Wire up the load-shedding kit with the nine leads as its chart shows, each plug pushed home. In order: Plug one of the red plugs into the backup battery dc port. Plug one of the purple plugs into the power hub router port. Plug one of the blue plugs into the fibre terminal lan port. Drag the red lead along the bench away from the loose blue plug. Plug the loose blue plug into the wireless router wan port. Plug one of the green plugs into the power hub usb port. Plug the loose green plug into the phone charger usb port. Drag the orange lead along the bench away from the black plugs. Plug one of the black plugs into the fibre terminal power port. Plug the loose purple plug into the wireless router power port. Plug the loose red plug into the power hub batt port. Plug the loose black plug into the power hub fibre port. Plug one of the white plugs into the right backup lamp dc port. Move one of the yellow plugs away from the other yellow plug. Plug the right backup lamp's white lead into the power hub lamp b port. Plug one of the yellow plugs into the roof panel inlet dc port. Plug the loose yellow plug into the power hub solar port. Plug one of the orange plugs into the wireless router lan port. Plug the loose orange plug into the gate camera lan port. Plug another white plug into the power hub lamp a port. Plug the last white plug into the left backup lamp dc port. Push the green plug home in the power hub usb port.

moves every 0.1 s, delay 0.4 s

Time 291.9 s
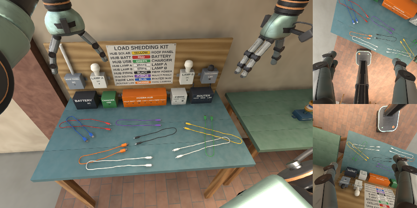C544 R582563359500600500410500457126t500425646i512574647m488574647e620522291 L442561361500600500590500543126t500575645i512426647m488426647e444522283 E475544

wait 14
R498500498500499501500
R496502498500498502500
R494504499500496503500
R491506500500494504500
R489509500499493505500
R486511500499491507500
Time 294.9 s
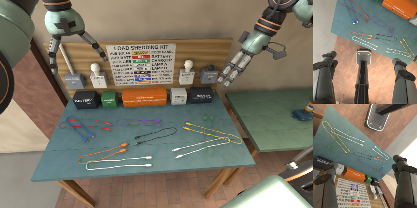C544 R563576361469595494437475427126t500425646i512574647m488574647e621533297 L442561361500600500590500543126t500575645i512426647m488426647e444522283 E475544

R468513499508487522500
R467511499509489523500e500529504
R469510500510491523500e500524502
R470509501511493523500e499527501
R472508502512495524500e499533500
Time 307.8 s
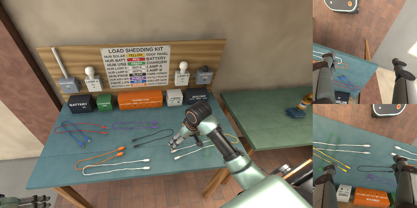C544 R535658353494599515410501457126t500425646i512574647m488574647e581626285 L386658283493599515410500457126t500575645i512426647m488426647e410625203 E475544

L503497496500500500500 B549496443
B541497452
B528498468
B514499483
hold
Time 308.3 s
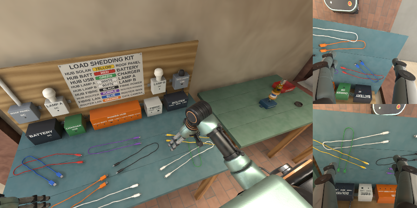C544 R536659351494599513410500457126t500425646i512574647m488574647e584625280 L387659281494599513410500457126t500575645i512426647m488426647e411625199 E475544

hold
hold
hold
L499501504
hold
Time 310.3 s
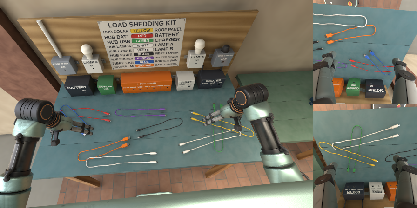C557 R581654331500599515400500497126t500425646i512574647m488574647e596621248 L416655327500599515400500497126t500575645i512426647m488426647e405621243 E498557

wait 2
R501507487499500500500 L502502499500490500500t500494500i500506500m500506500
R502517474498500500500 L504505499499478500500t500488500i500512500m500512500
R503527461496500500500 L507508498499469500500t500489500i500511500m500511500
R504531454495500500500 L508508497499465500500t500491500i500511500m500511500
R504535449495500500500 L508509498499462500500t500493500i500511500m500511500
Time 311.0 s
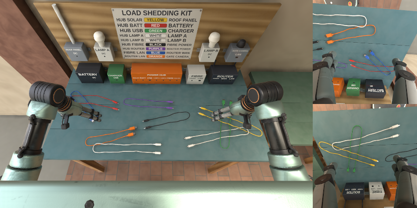C558 R584654328500599515400500500126t500425646i512574647m488574647e597621244 L419654330500599515400500499126t500575646i512426647m488426647e407621246 E500558

R504534450496500500500 L507509499499463500500t500494500i500511500m500511500
R503534451495500500500 L507511498499462499500t500494500i500511500m500511500
R503533453495500501500 L507511498500461499500t500494499i500511497m500511497
R502527461496500501500 L507510499500462499500t500493500i500511493m500511493
R502520470497500500500 L507510499500461499500t500492500i500513487m500513487
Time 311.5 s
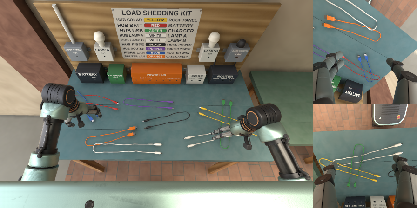C558 R585670307500600507400500500126t500425646i512574647m488574647e602616223 L422659329493599510418500443097t500559646i512445647m488445647e420626248 E500558

R501510484 L507510498499461499500t500491497i500512487m500512487
L507510498500462499500t500491494i500511491m500511491
L507511499500462498500t500491490i500503496m500503496
L506511499501462498500t500488487i500503499m500503499
R499499499 L506510498501462499500t500489490i500502500m500502500
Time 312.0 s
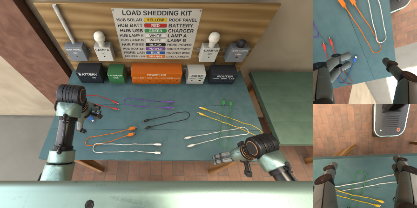C558 R587684287500600500400500500126t500425646i512574647m488574647e603611210 L426665329490599503474500404066t500548646i512465637m488465637e429628251 E500558

L507509497501462499500t500492494
L507509498501461499500t500499502i500502499m500502499
R500499499 L506510498501462499500t500497502i500508497m500508497
R500499499 L506510498501462499500t500501499i500501500m500501500
L507510498501461499500t500498498
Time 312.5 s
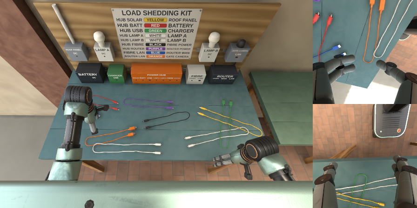C558 R587685286500600500400500500126t500425646i512574647m488574647e603611210 L430671328492600497542500409041t500531630i512473631m488473631e433628252 E500558

L507510498502461499500
L506510498502462499500
L506510497502462499500i500499500m500499500
L506510497502462500500
L507511497501462500500
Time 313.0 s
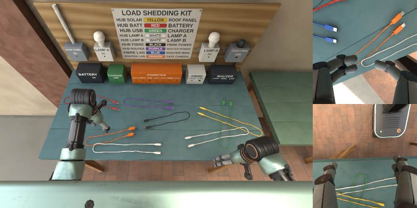C558 R587685286500600500400500500126t500425646i512574647m488574647e603611210 L434677328497600495591500458036t500528630i512475630m488475630e434628251 E500558

L507510498501462500500
L507510498502461501500
L507510498502461501500
L507510497501461501500
L506509497501464501500
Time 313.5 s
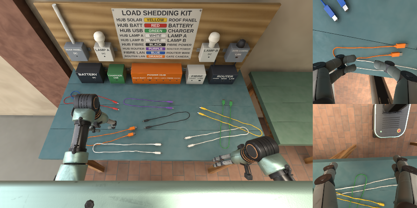C558 R587685286500600500400500500126t500425646i512574647m488574647e603611210 L438682327501600497597500525036t500528630i512474631m488474631e436629249 E500558

L506508498501469501500
L504506499501475501500
L502504499501485500500
hold
hold
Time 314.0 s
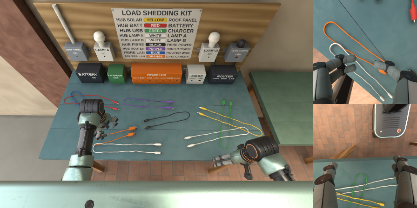C558 R587685286500600500400500500126t500425646i512574647m488574647e603611210 L441688326500600499560500580036t500528630i512474631m488474631e441629247 E500558

hold
B503500500
B513502500
B527503499
B540505499
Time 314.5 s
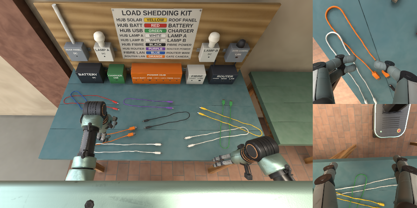C558 R587685286500600500400500500126t500425646i512574647m488574647e603611210 L442689326500600500544500590036t500528630i512474631m488474631e441629246 E500558

B552506498
B560508498
B563508498
B561508499
B559507498
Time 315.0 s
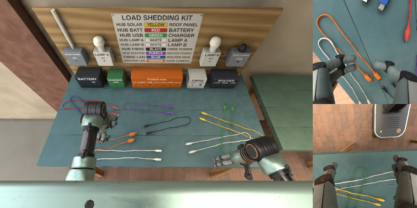C558 R587685288500600501400500500126t500425646i512574647m488574647e603611212 L442689327500600501544499590036t500528630i512474631m488474631e441629249 E500558

B550506498
L500497496 B542505499
B528503499
B514502500
hold
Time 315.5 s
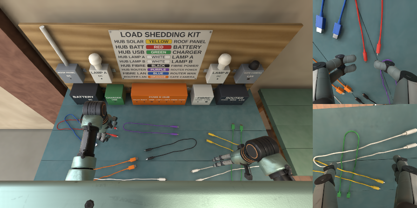C558 R587685286500600500400500500126t500425646i512574647m488574647e603611209 L442690325500600500544500590036t500528630i512474631m488474631e442629245 E500558

hold
hold
hold
hold
hold
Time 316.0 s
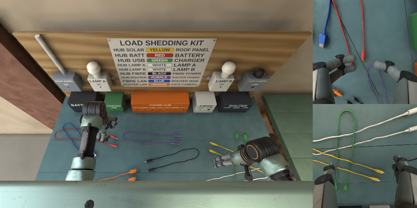C558 R587684285500600500400500500126t500425646i512574647m488574647e603610209 L442689325500600500544500590036t500528630i512474631m488474631e441629245 E500558

hold
hold
hold
hold
L500509500t500494499i500505500m500505500
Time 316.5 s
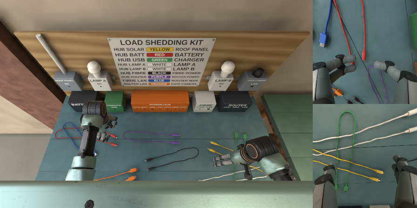C558 R587685286500600500400500500126t500425646i512574647m488574647e603611209 L442689326500600500544500590036t500528630i512474631m488474631e441629246 E500558

L500518500
L500522500t500495500i500505500m500505500
L499522499i500504500m500504500
L499519499t500498500i500502500m500502500
L500516499500499500500t500501499i500502499m500502499
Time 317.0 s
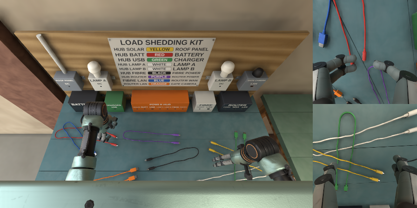C558 R587685286500600500400500500126t500425646i512574647m488574647e603611210 L442693326500600500544500590029t500524629i512477631m488477631e441629247 E500558

L502510503500496500500t500495497i500506498m500506498
L503504507500494500500t500499499i500502499m500502499
L504500510500493500500t500495498i500504499m500504499
L504500511500492500500t500501501i500497501m500497501
L504500510501492500500t500502502
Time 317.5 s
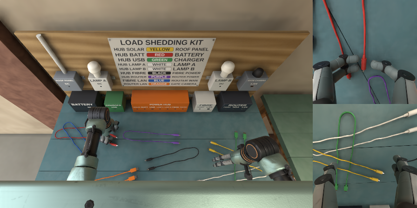C558 R587685286500600500400500500126t500425646i512574647m488574647e603611210 L443703327500600500542500591021t500521629i512482630m488482630e442629249 E500558

L504500510501493500500
L504500509500493500500t500501501
L504501508500494500500i500499501
L502504503
L499506499500500500500
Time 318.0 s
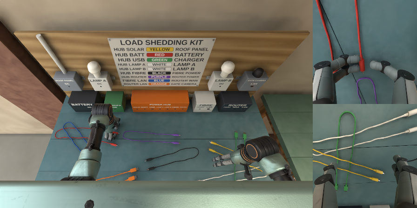C558 R587685286500600500400500500126t500425646i512574647m488574647e603611210 L445703332500600500530500596021t500520629i512482630m488482630e444628254 E500558

L498504497500501500500
L498504497
Li500500501m500500501
hold
Lm500499501
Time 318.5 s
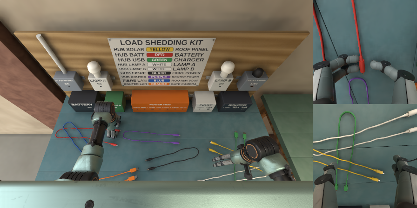C558 R587685286500600500400500500126t500425646i512574647m488574647e603611210 L446704335500600500525500597022t500520629i512481630m488481630e444627258 E500558

hold
L498501497t500500501
L498499497i500500502m500499502
L497499496500498500500
L497499496500495500500
L497502496500495500500
L498504498
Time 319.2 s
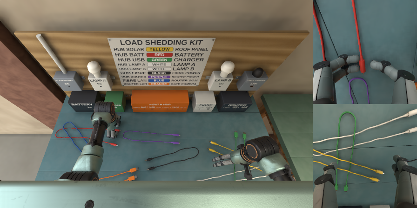C558 R587685286500600500400500500126t500425646i512574647m488574647e603611210 L446704335500600500525500597022t500520629i512481631m488481631e444628257 E500558

L499504498
Li500498501m500499501
hold
hold
L499504498t500497500i500503501m500503501
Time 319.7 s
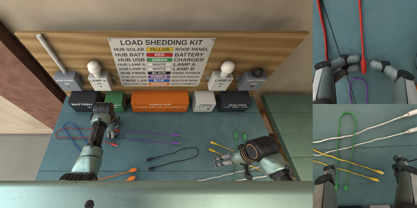C558 R587685286500600500400500500126t500425646i512574647m488574647e603611210 L445704334500600500520500598021t500520630i512482631m488481631e443628257 E500558

Lt500495500i500505500m500505500
hold
Lt500497500i500505500m500505500
Lt500498501i500504501m500504501
Lt500498501i500504501m500504501
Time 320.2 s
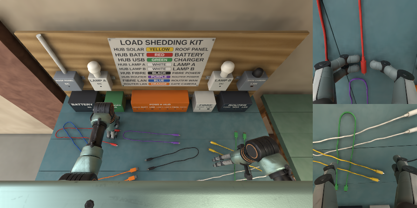C558 R587685287500600500400500500126t500425646i512574647m488574647e603611210 L445704334500600500520500598017t500517629i512484630m488483630e444628257 E500558

Lt500497501i500504501m500504501
Lt500501500i500500501m500500501
Lt500495496i500504497m500504497
Lt500487492i500510494m500510494
L499502499t500482487i500514491m500514491
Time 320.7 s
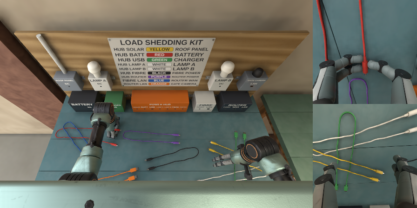C558 R587685286500600500400500500126t500425646i512574647m488574647e603611210 L445704334500600500520500598008t500514629i512490630m488489630e444628257 E500558

L499495499t500483489i500514492m500515492
L499486499t500483489i500514492
L496479500500505500500i500515492
L492477499500512500500m500516492
L484479499500522500500
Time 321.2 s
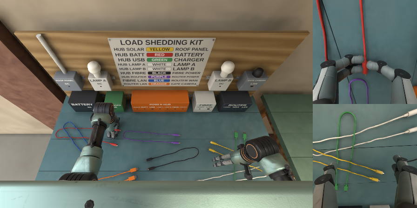C558 R587685286500600500400500500126t500425646i512574647m488574647e603611210 L445704334500600500520500598004t500511627i512491629m488490629e444628256 E500558

L477481499500532500500
L475485500500537500500t500482488i500516491m500516490
L477488500500537500500
L481490500500537500500
L484492500500538500500
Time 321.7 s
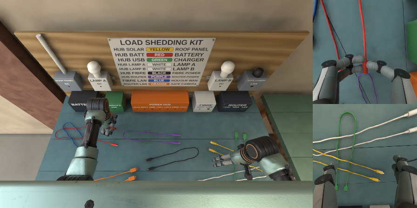C558 R587685286500600500400500500126t500425646i512574647m488574647e603611210 L439693334500600500548500588003t500511628i512492630m488490630e439628255 E500558

L488496499500538500500
L489498499500538500500
L490499499500538500500
L491499499501538500500
L492500499501538500500
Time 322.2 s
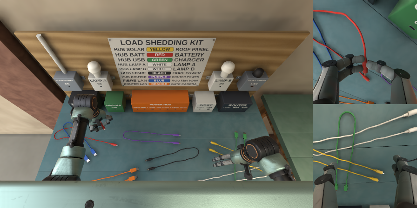C558 R587685286500600500400500500126t500425646i512574647m488574647e603611210 L430689334500600500593500538003t500511628i512492630m488490630e431627254 E500558

L491500499500539500500
L491500499500539500500
L492499500500538500500
L492500499500538500500
L491499500500538500500
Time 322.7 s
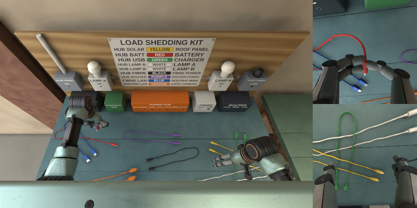C558 R587685286500600500400500500126t500425646i512574647m488574647e603611210 L425689334500600501595500469003t500511628i512492630m488490630e427627254 E500558

L492500499500537499500
L492499500500538499500
L491500499500539500500
L492500499500538500500
L492500499500538500500
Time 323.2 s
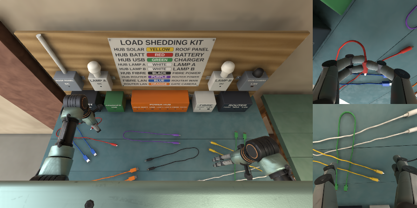C558 R587685286500600500400500500126t500425646i512574647m488574647e603611210 L421689334501600500554500416003t500511628i512492630m488490630e423626255 E500558

L492499499500538500500
L492499499500538500500
L492500499500538499500
L492500500500538499500
L491500500500539500500
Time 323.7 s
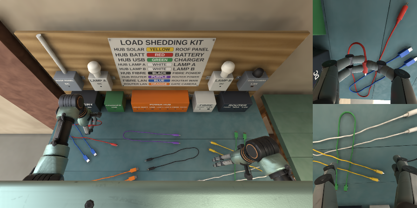C558 R587685286500600500400500500126t500425646i512574647m488574647e603611210 L417690334501600500488500401003t500511628i512492630m488490630e420625255 E500558

L492499500500538500500
L492500500500537500500
L492501502500537500500
L492502505500538500500
L492505513500536500500
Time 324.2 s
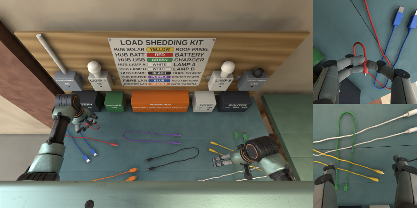C558 R587685286500600500400500500126t500425646i512574647m488574647e603611210 L413690335501600498427500432003t500511628i512492630m488490630e417624256 E500558

L493509520500534500500
L496510524500523500500
L498510524500511500500
L499506516
hold
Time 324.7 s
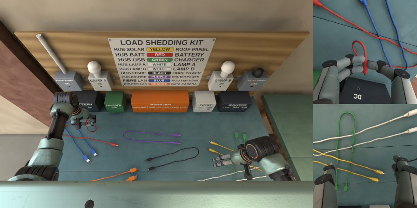C558 R587685286500600500400500500126t500425646i512574647m488574647e603611210 L408693340500600498400500491003t500511628i512492630m488490630e417622264 E500558

L500499499
hold
hold
hold
hold
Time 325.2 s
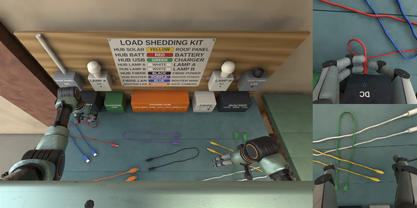C558 R587685286500600500400500500126t500425646i512574647m488574647e603611209 L408696347500600497400500501003t500511628i512492630m488490630e419619271 E500558

hold
L500498505500503500500
L499497511499505500500
L499496515499505500500
L499497513499503500500
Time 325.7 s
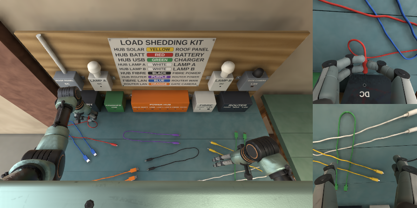C558 R587685286500600500400500500126t500425646i512574647m488574647e603611209 L408696347500600498400500501003t500511628i512492630m488490630e419619272 E500558

L500498509
L500499504500501500500
L500500502
L499501502
L500500503
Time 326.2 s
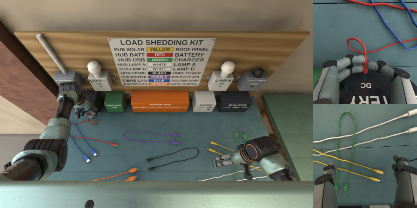C558 R587685286500600500400500500126t500425646i512574647m488574647e603611209 L408695353500600496400500507003t500511628i512492630m488490630e421615280 E500558

L500498504
L500497507
L501497511
L501497514
L501497516
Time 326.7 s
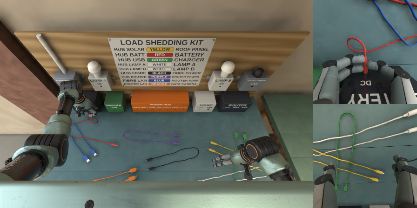C558 R587685286500600500400500500126t500425646i512574647m488574647e603611210 L408695355500600496400500507003t500511629i512492630m488491630e422614283 E500558

L501496515
hold
hold
L500497503
L500498496
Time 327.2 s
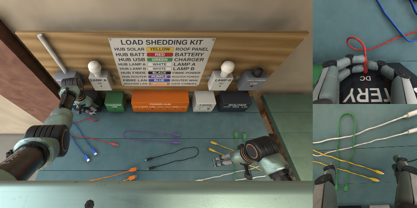C558 R587684287500600500400500500126t500425646i512574647m488574647e603611211 L408695359500600495400500507003t500511629i512492630m488491630e423610289 E500558

L500499495t500481486m500517490
hold
hold
hold
hold
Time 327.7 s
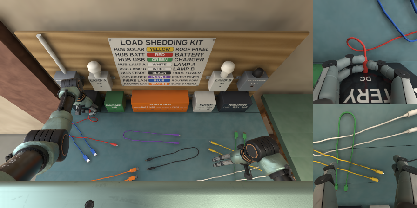C558 R587685286500600500400500500126t500425646i512574647m488574647e603611209 L408695357500600496400500507003t500511629i512492630m488491630e422613284 E500558

hold
R498500505500509500500t500504500i500496500m500496500 L501499498
R495501512500519500500t500512500i500488500m500488500 Lt500488491i500509493m500509493
R493501518500528500500t500512500i500489500m500489500 Lt500502499i500494498m500495498
R492502522500533500500t500510499i500490499m500490499 L500497496t500514501i500485500m500485500
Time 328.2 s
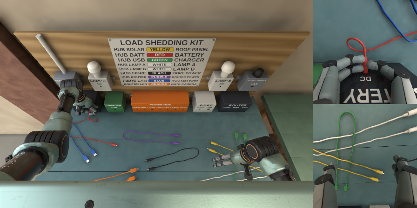C558 R587685286500600500400500500126t500425646i512574647m488574647e603611209 L408695357500600496400500507003t500511629i512492630m488491631e422613284 E500558

R491502524500536500500t500507499i500489499m500489499 L500490493t500517502i500483500m500483500
R491502524500537500500t500505500i500489500m500489500 L499483488501500500500t500514502i500486501m500487501
R491502524500538500500t500505500i500488500m500488500 L499481475502500500500t500506501i500494500m500494500
R490502524500537500500t500507500i500487496m500487496 L499485460502500500500t500501500m500499500
R490502524500536499500t500508500i500488492m500488492 L501489452502500500500t500499499
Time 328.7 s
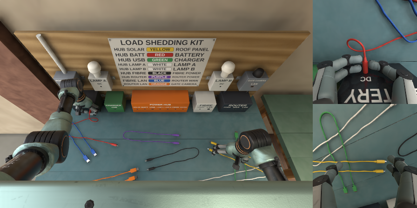C558 R583686296500600500412500548100t500440645i512557647m488557647e593619217 L408694356500600496400500508026t500522630i512480630m488479630e421614282 E500558

R491502524501537499500t500509500i500486485m500486485 L502491449502499500500
R491502524501537500500t500509497i500488488m500488488 L505493448
R491502524500537500500t500509494i500490493m500490493 L507496448500499499500i500500501
R491502524500536500500t500509490i500497498m500497498 L509498448500498499500
R492502524500535500500t500513487i500497499m500497499 L509498447
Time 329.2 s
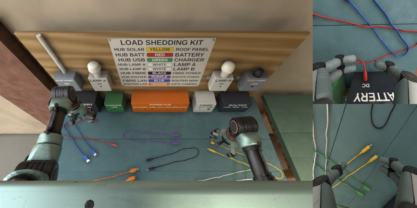C558 R579687309500600500462500592068t500451646i512536638m488536638e582626230 L408686337499600500400499507037t500528630i512474630m488474630e414622258 E500558

R494502519501529500500t500511490 L509498448500498500500
R495501514501522500500t500508495 L510498447499498500500
R498500506500512500500t500500504i500495499m500495499 L510498449499498500500
R499499502500504500500t500493504i500499500m500499500 L509498451500498500500
Rt500501498 L508499459500498499500
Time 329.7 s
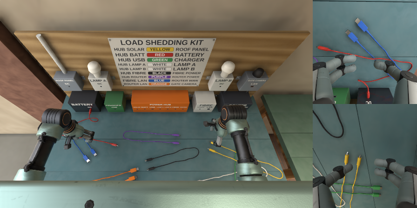C558 R574689322500600500524500597041t500469631i512527631m488527631e574628242 L412685310499600501400499504037t500527630i512474631m488474630e405620230 E500558

Rt500502496 L506499470
Rm500501500 L503499485
Rt500503499i500501500
hold
hold
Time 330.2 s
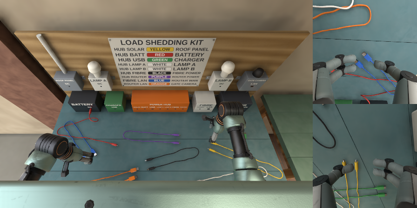C558 R574689324500600500534500594038t500470630i512525630m488525630e573628245 L416685288500600501400500501037t500527630i512474631m488474630e399611212 E500558

hold
hold
R501499498
R502500498
hold
hold
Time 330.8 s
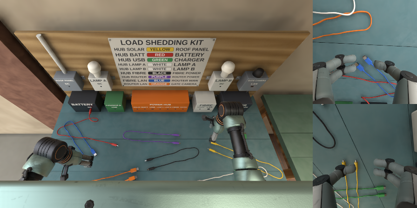C558 R574689324500600500534500594036t500473630i512526630m488526630e573628245 L416685287500600500400500501037t500527630i512474631m488474630e399610210 E500558

hold
R500499499 B499503505
B494511518
B487522537
B482530552
